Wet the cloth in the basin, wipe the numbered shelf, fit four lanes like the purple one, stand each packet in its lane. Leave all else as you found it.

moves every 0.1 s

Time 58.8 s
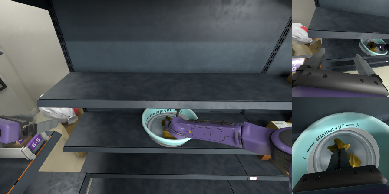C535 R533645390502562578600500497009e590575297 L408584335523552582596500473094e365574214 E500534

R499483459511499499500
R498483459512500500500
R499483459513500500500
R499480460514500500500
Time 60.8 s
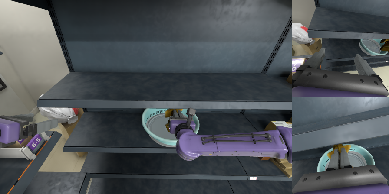C535 R533607371503518598600500497009e602562286 L408584335523552582596500473094e365574214 E500534

R493489479500502499500
R487482464499504499500
R482476451498505500500
R478471444496506500500
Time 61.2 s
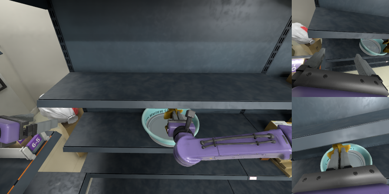C535 R530603362506519598600500494009e600558286 L408584335523552582596500473094e364574213 E500534

R477469442494507500500
R478466449491506500500
R480464459488504500500
R486459473485500501500
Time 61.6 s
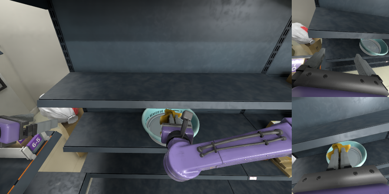C535 R523593346511527596599499488009e595548285 L408584335523552582596500473094e365574214 E500534

R493455482482496501500
R506454485483490502500
R517457482485486501500
R523467481489484501500
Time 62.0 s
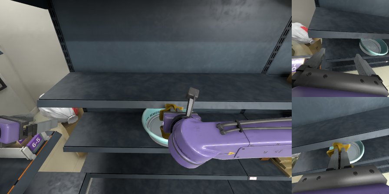C535 R523579340504544590600499495009e604547277 L408584335523552582596500473094e365574213 E500534

R522476481493486501500
R515487487
hold
hold
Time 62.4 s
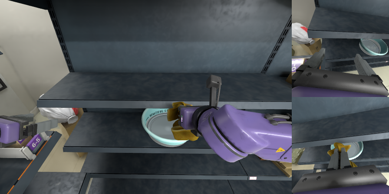C535 R528573335493550587600500507009e613552268 L408584335523552582596500473094e364574214 E500534

hold
R500499500500499500500
hold
hold
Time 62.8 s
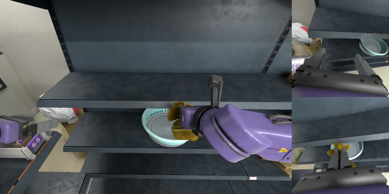C535 R529573335493550587600500508009e614553268 L408584335523552582596500473094e365574214 E500534

hold
hold
B500500502
R500500500 B500500507
